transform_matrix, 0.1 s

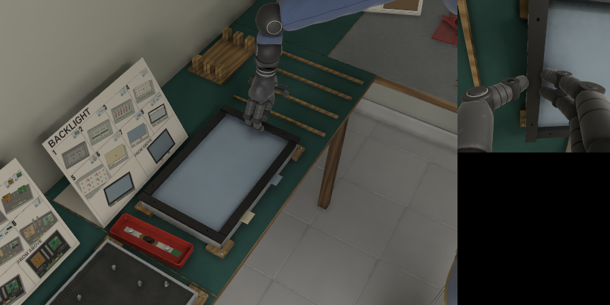R 837 -336 70, 0 9 -100, 1 100 9, 18, tips 0 -20 176, 15 20 178, -15 21 178. Base. Camera 233 793 1304, 36 -57 -74, -84 -54 0
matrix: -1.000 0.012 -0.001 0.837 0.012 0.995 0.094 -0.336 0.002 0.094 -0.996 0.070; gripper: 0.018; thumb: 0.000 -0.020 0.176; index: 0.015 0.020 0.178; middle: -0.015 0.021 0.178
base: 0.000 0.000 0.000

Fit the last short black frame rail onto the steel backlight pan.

matrix: -1.000 0.012 -0.001 0.837 0.012 0.996 0.094 -0.336 0.002 0.094 -0.996 0.067; gripper: 0.003; thumb: 0.000 0.004 0.165; index: 0.015 -0.001 0.169; middle: -0.015 0.000 0.170
